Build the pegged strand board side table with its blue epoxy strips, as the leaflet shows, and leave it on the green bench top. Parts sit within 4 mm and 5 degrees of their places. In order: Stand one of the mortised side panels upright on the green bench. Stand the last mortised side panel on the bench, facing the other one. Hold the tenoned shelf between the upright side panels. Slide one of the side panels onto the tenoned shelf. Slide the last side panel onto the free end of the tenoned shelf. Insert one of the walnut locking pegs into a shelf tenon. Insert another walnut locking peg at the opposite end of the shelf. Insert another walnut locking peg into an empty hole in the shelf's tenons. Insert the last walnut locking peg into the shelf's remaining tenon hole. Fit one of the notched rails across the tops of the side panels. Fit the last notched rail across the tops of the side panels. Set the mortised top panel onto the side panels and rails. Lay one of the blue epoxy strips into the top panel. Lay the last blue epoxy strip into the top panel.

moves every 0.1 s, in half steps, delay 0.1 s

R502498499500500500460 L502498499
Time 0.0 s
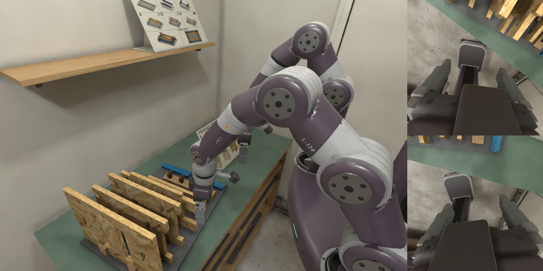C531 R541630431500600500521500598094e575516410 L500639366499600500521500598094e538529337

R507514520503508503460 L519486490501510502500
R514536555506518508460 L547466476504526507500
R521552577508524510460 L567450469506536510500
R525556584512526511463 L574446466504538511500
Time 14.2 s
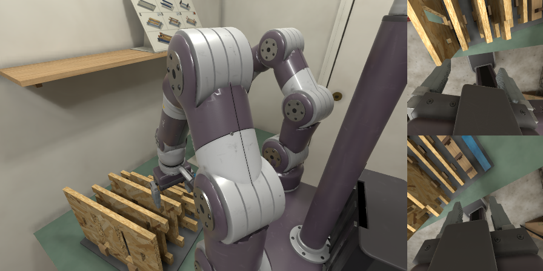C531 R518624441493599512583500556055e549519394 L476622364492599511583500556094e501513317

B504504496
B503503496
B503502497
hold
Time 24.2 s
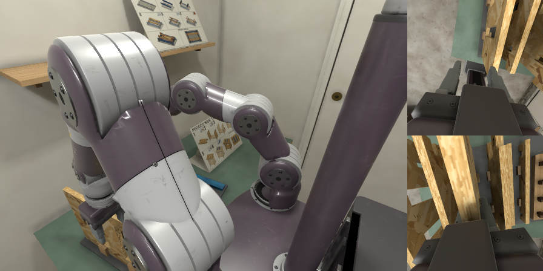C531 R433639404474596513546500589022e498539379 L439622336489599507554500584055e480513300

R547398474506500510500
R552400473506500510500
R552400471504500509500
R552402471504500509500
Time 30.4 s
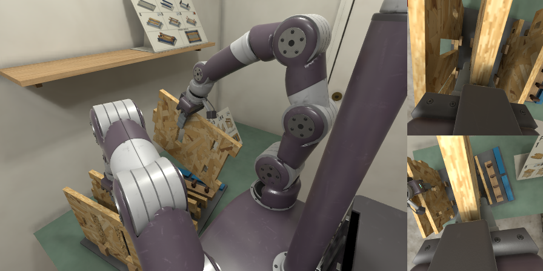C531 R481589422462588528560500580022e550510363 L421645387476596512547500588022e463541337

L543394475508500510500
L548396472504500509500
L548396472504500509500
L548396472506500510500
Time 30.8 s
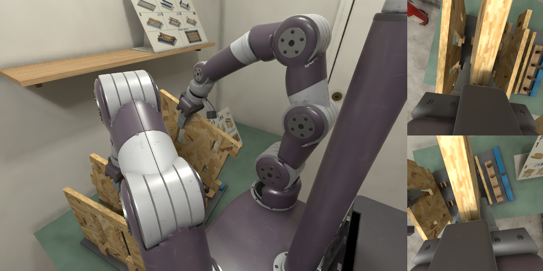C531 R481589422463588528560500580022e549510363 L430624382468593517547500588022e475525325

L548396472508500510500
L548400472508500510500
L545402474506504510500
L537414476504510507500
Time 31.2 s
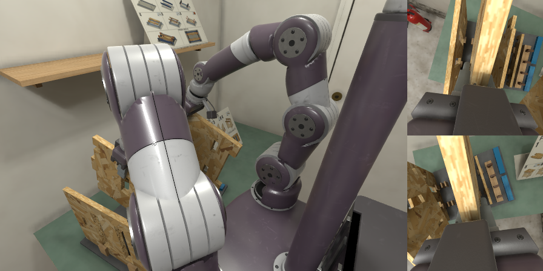C531 R481589422462588528560500580022e549510363 L440604376461590521548500588022e486515310

L527428482505518505500
L516444485503528503500
L509452488502534500500
L505458489502536500500
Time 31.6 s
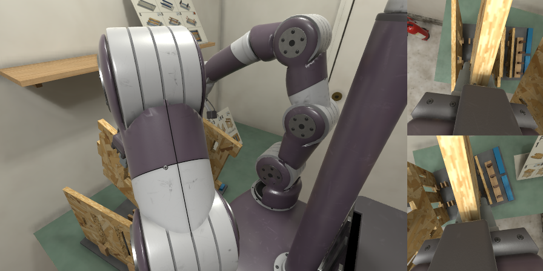C531 R481589422462588528560500580022e549511363 L444593374465589530564500577022e490511299

L507462489501532502500
L504470491503520503500
L503484495502506500500
hold
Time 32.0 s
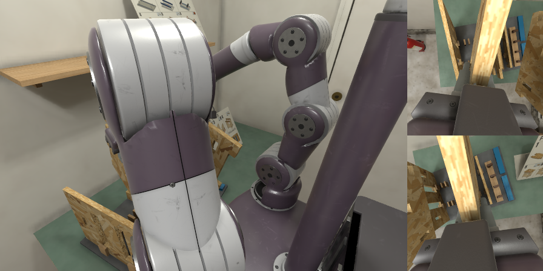C531 R481589422462588528560500580022e549511363 L444589372469588536576499565022e491510295

hold
hold
hold
L504492493
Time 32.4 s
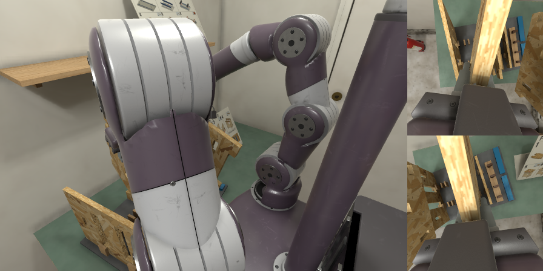C531 R481589422463588528560500580022e549511363 L444589373469588536575500566022e491510295

L506492493
hold
L503492495
hold
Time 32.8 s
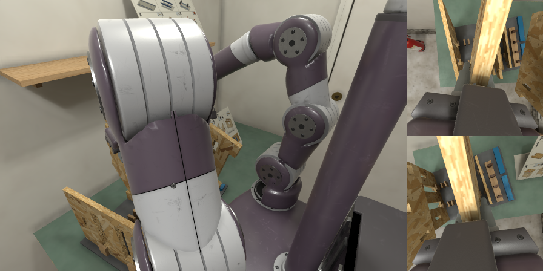C531 R481589422462588528560500580022e549510363 L444589372469588536575500566022e491510294

hold
B499499500
B498496500
B496490500
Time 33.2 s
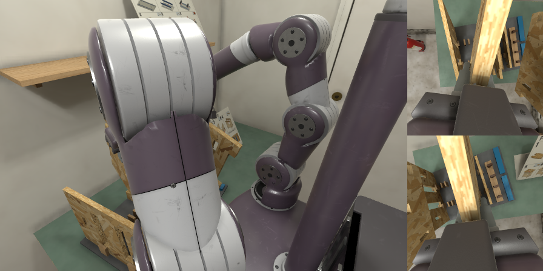C531 R481589422463589528560500580022e550511363 L445589372469588536575499566022e492510295

B494484500
L510492500498500500500 B491479500
B489474500
B486469500
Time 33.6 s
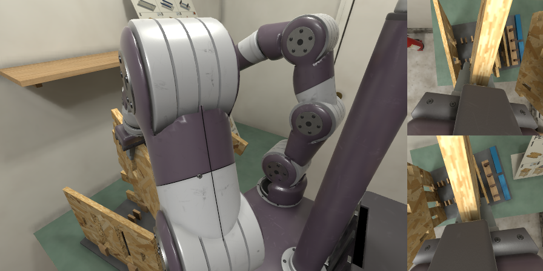C531 R489589427463588528560500580022e558510368 L452589377470589535576500566022e500510299

B485464500
B483459500
L504494499 B481455500
B479451499
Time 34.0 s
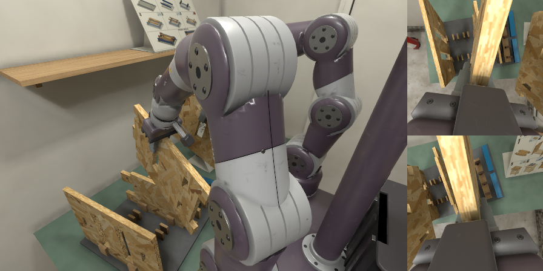C531 R503589435463588528560500580022e569510375 L466589385470588536575500566022e511510306

B478447499
B476445500
B475442500
B474439500
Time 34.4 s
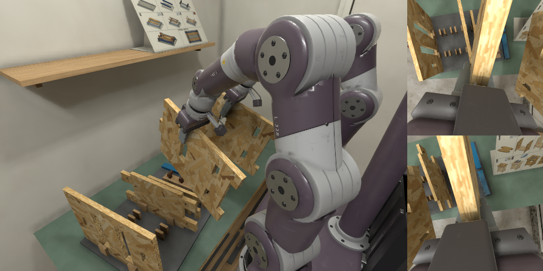C531 R525589448463588528560500580022e590510387 L488589398470588535576500566022e532510318

B473436500
B472434500
B471432499
B471432499
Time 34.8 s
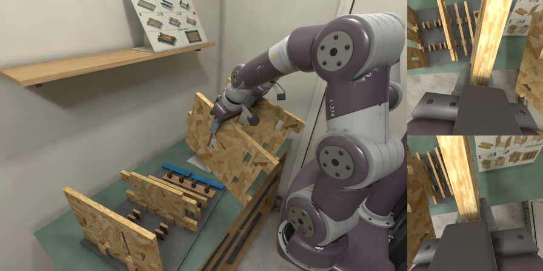C531 R554589465463588528560500580022e623510406 L517589415470588535576500565022e564510337

B471432500
B471430500
B471430500
B471431500
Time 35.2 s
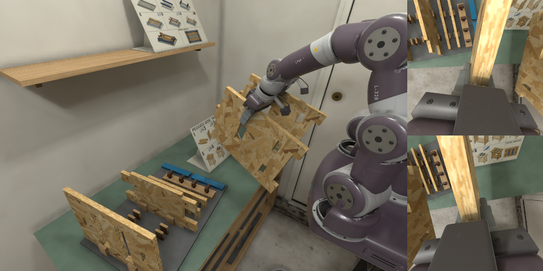C531 R582589481463588528560500580022e650510422 L545589431470588536576500565022e592510354

B471433500
B471433499
B473436499
B474439500
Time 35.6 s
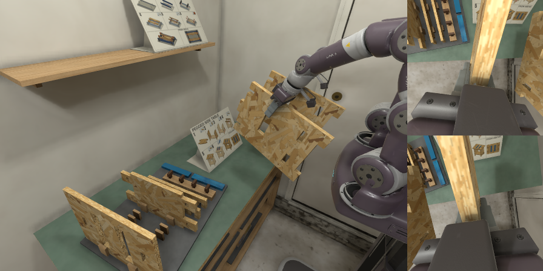C531 R609589497462588528560501580022e677511437 L573589447470588535576500565022e618510369

B475440500
B476444500
B477446500
B479451500
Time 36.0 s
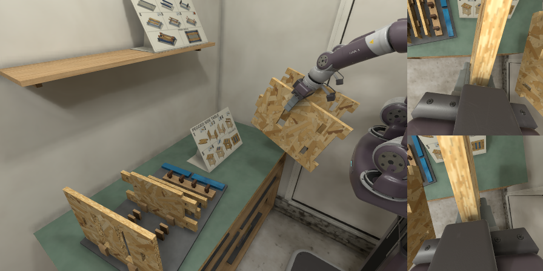C531 R632589511463589528560500580022e700511451 L595589461470588535576500565022e641510383

B481455499
B483459499
B485464500
B487469500
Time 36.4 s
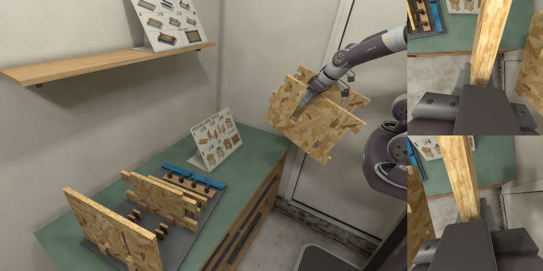C531 R649589520463588528560501580022e717510461 L612589471470588535576500565022e658510392

B489473500
B491478500
B493484500
B495489500
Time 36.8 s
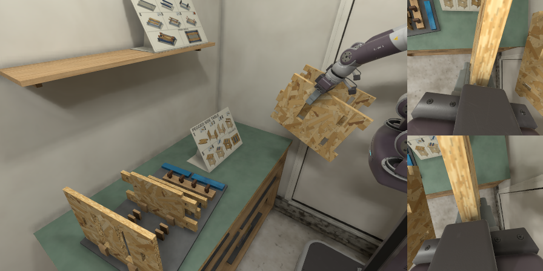C531 R658589526463588528560501580022e726511466 L622589476470588535576500565022e667510398

hold
hold
hold
hold
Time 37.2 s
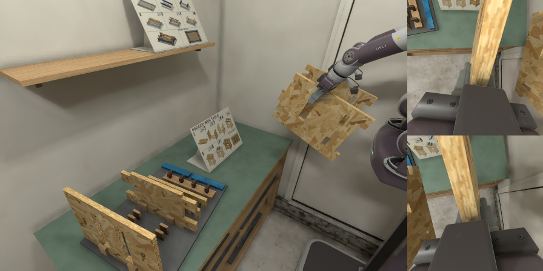C531 R659589526463588528560500580022e727511467 L622589476470588536576500565022e668510398

hold
hold
hold
hold
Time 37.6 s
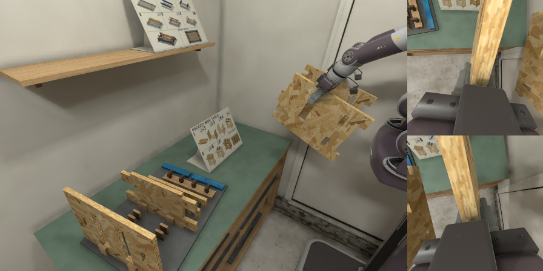C531 R659589526463588528560500580022e727510467 L622589476470588536576500565022e668510398

hold
R496496499 L494494492
R473516520501504502500 L460504476502494500500
R447536543505506505500e437504555 L425516460501486502500e494502501
